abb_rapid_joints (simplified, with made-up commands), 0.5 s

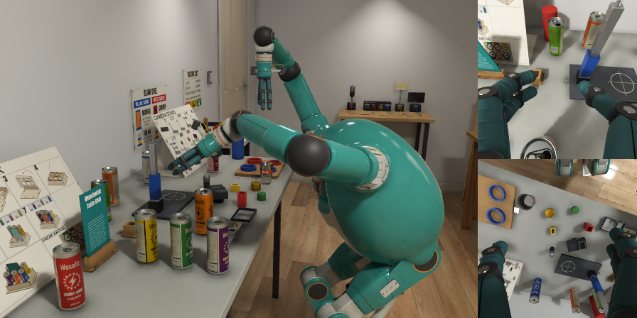R joints 20 144 64 96 -31 111 151, 323 -186 344, 0 0 -100, 0 100 0, 126, tips 0 -75 146, 12 74 147, -12 74 147. L joints 132 79 -76 122 -118 64 -25, 616 117 200, 78 -25 -57, -32 -95 -2, 53, tips 0 36 146, 12 -34 146, -12 -34 147. Torso joints 286. Base. Camera 553 1286 523, -9 -96 -25, -100 10 0
T_ROB_R: MoveAbsJ [20.0,144.0,64.3,95.8,-31.2,110.9,151.0], v10, fine, tool0;
T_ROB_R: g_MoveTo 126.1;
T_ROB_R: Set_thumb [0.0,-74.9,145.6];
T_ROB_R: Set_index [11.5,73.6,146.7];
T_ROB_R: Set_middle [-11.5,73.6,146.7];
T_ROB_L: MoveAbsJ [132.4,78.6,-75.9,121.8,-118.1,64.3,-24.8], v10, fine, tool0;
T_ROB_L: g_MoveTo 53.3;
T_ROB_L: Set_thumb [0.0,36.0,145.5];
T_ROB_L: Set_index [11.5,-34.4,146.5];
T_ROB_L: Set_middle [-11.5,-34.4,146.6];
Set_torso [286.1];
Set_base [0.0,0.0,0.0];

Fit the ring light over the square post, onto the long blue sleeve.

T_ROB_R: MoveAbsJ [20.1,143.8,64.3,95.9,-31.3,110.9,151.0], v200, fine, tool0;
T_ROB_L: MoveAbsJ [132.5,78.5,-75.9,121.8,-118.1,64.5,-24.7], v200, fine, tool0;
T_ROB_L: g_MoveTo 53.6;
T_ROB_L: Set_thumb [0.0,36.0,145.0];
T_ROB_L: Set_index [11.5,-34.8,146.5];
T_ROB_L: Set_middle [-11.5,-34.8,146.7];
Set_base [29.8,75.4,-0.2];
